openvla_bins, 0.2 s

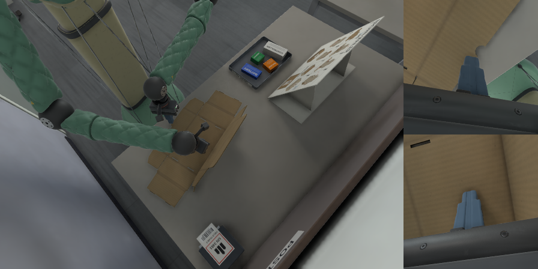R 1 30 973, 31 -1 95, 84 48 -27, 0. L -141 -64 993, 16 52 84, -96 -11 25, 0. Base. Camera 929, -9 -37 -93

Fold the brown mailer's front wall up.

128 128 129 128 128 128 1 125 121 131 142 133 151 1 128 128 128
